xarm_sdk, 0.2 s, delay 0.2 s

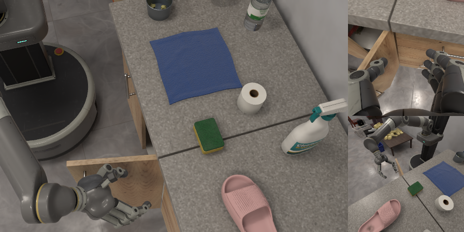R 784 306 348, -7 71 -70, 99 13 3, 93, tips 0 -59 176, 30 57 178, 0 57 179, -30 57 178. Camera 1066 278 1410, -40 19 -90, 31 95 6
arm.set_servo_cartesian([783.8, 305.8, 348.1, 177.9, -45.2, 98.9])
arm.set_gripper_position(518)
arm.move_thumb(0.0, -59.0, 175.8)
arm.move_index(30.3, 57.2, 178.2)
arm.move_middle(0.0, 57.1, 178.5)
arm.move_ring(-30.3, 56.9, 178.0)

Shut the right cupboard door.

arm.set_servo_cartesian([778.8, 271.1, 301.5, 180.1, -45.1, 100.7])
arm.set_gripper_position(519)
arm.move_thumb(0.0, -59.4, 175.8)
arm.move_index(30.3, 57.5, 178.3)
arm.move_middle(0.0, 56.9, 178.5)
arm.move_ring(-30.3, 57.5, 177.9)
